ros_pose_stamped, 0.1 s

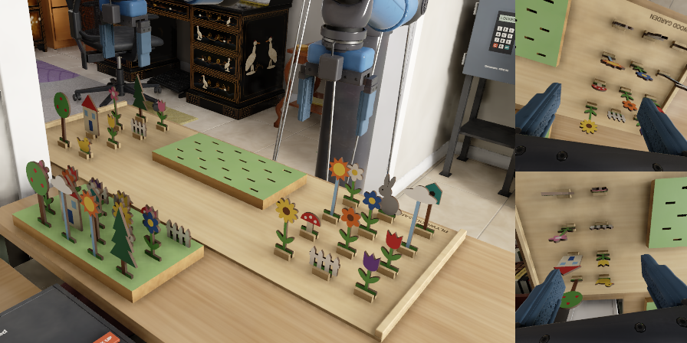R 531 -300 209, 0 0 -100, 0 100 0, 94. L 597 226 209, 0 0 -100, 0 100 0, 94. Base. Camera 1366 524 516, -78 -44 -45, -52 86 5
right_pose: {position: {x: 0.5310, y: -0.2999, z: 0.2092}, orientation: {x: 0.000, y: -1.000, z: 0.000, w: 0.000}}
right_gripper: {position: 0.0940}
left_pose: {position: {x: 0.5969, y: 0.2258, z: 0.2093}, orientation: {x: 0.000, y: -1.000, z: 0.000, w: 0.000}}
left_gripper: {position: 0.0940}
base: {forward: 0.0000, left: 0.0000, turn_left: 0.000}

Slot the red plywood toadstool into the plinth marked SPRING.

right_pose: {position: {x: 0.5307, y: -0.2997, z: 0.2094}, orientation: {x: 0.000, y: -1.000, z: 0.000, w: 0.000}}
left_pose: {position: {x: 0.5966, y: 0.2260, z: 0.2094}, orientation: {x: 0.000, y: -1.000, z: 0.000, w: 0.000}}
base: {forward: 0.0273, left: 0.0158, turn_left: -0.027}
